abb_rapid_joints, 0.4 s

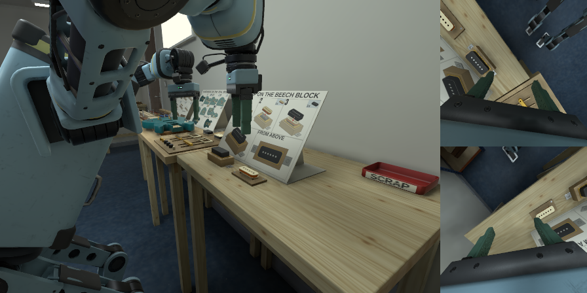R joints 36 118 11 122 122 -89 65, 360 -400 196, 0 -1 -100, 53 85 -1, 84. L joints 140 9 -86 95 -66 91 -61, 416 -45 179, -6 -8 -99, -52 85 -4, 80. Torso joints 353. Base. Camera 17 -741 285, 61 74 -28, 77 -64 -3
T_ROB_R: MoveAbsJ [36.3,117.9,10.7,121.9,121.8,-88.6,64.6], vmax, fine, tool0;
T_ROB_R: g_MoveTo 83.6;
T_ROB_L: MoveAbsJ [140.4,9.3,-86.0,95.1,-66.3,90.5,-61.0], vmax, fine, tool0;
T_ROB_L: g_MoveTo 80.0;
Set_torso [353.4];
Set_base [0.0,0.0,0.0];

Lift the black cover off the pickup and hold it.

T_ROB_R: MoveAbsJ [25.4,124.5,9.9,117.6,121.5,-77.3,88.6], vmax, fine, tool0;
T_ROB_R: g_MoveTo 67.6;
T_ROB_L: MoveAbsJ [137.9,1.2,-90.7,80.4,-67.4,82.8,-41.6], vmax, fine, tool0;
T_ROB_L: g_MoveTo 62.9;
Set_base [0.0,0.1,0.0];
